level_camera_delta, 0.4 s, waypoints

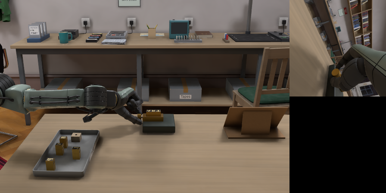R -28 505 1200, 62 74 25, 3 -34 94, 16, tips 20 32 149, 21 80 150, 8 54 75, -13 51 67. Base. Camera 550, 0 33 94, 100 1 0

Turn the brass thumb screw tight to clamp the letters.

R500500503465500501504t500498500i500502500m500500500r500500500 B501500500
